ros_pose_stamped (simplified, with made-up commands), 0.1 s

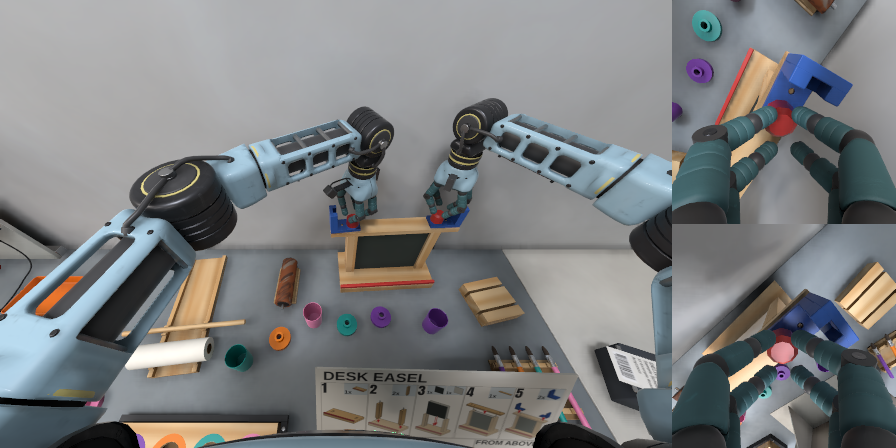R 551 -276 289, 0 -5 -100, -62 -78 4, 12, tips 19 -14 131, 19 14 131, -19 14 131, -19 -14 131. L 541 -48 283, 8 5 -100, 83 55 9, 11, tips 18 14 131, 19 -13 131, -19 -13 131, -19 14 131. Base. Head 0 48. Camera 134 -2 692, 67 0 -75, 0 -100 0
right_pose: {position: {x: 0.5512, y: -0.2764, z: 0.2891}, orientation: {x: 0.944, y: -0.329, z: 0.009, w: 0.022}}
right_gripper: {position: 0.0122}
right_thumb: {thumb_x: 0.0187, thumb_y: -0.0144, thumb_z: 0.1313}
right_index: {index_x: 0.0186, index_y: 0.0139, index_z: 0.1308}
right_middle: {middle_x: -0.0186, middle_y: 0.0139, middle_z: 0.1307}
right_ring: {ring_x: -0.0186, ring_y: -0.0143, ring_z: 0.1313}
left_pose: {position: {x: 0.5406, y: -0.0480, z: 0.2827}, orientation: {x: 0.471, y: 0.881, z: 0.042, w: 0.021}}
left_gripper: {position: 0.0114}
left_thumb: {thumb_x: 0.0185, thumb_y: 0.0141, thumb_z: 0.1310}
left_index: {index_x: 0.0186, index_y: -0.0135, index_z: 0.1309}
left_middle: {middle_x: -0.0186, middle_y: -0.0135, middle_z: 0.1309}
left_ring: {ring_x: -0.0186, ring_y: 0.0141, ring_z: 0.1308}
base: {forward: 0.0000, left: 0.0000, turn_left: 0.000}
head: {pan: 0.001, tilt: 0.837}

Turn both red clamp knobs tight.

right_pose: {position: {x: 0.5515, y: -0.2765, z: 0.2823}, orientation: {x: 0.944, y: -0.330, z: 0.009, w: 0.022}}
right_gripper: {position: 0.0024}
right_thumb: {thumb_x: 0.0187, thumb_y: -0.0084, thumb_z: 0.1313}
right_index: {index_x: 0.0186, index_y: 0.0099, index_z: 0.1308}
right_middle: {middle_x: -0.0186, middle_y: 0.0099, middle_z: 0.1307}
right_ring: {ring_x: -0.0186, ring_y: -0.0083, ring_z: 0.1313}
left_pose: {position: {x: 0.5411, y: -0.0474, z: 0.2771}, orientation: {x: 0.472, y: 0.881, z: 0.042, w: 0.021}}
left_gripper: {position: 0.0016}
left_thumb: {thumb_x: 0.0185, thumb_y: 0.0091, thumb_z: 0.1310}
left_index: {index_x: 0.0186, index_y: -0.0085, index_z: 0.1309}
left_middle: {middle_x: -0.0186, middle_y: -0.0085, middle_z: 0.1309}
left_ring: {ring_x: -0.0186, ring_y: 0.0101, ring_z: 0.1308}
head: {pan: 0.004, tilt: 0.837}
